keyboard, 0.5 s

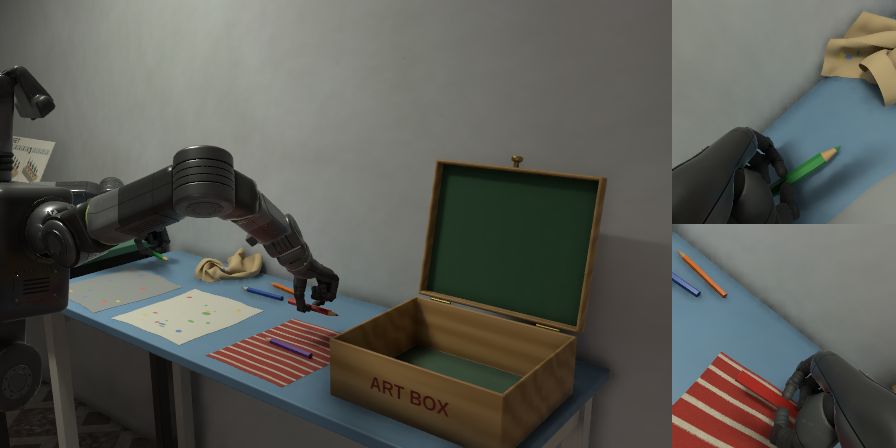R -55 556 1425, 0 100 1, 65 -1 76, 2, tips 18 34 106, 18 57 107, 7 45 64, -10 42 58, -22 41 52. L -528 580 1945, 1 100 0, -72 1 -70, 2, tips 19 -33 107, 19 -56 108, 6 -44 64, -10 -42 57, -22 -41 52. Base. Camera 615, 0 25 97, 100 1 0

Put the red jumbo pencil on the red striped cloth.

R> a51 f3 s60 q1 x2 L> x2
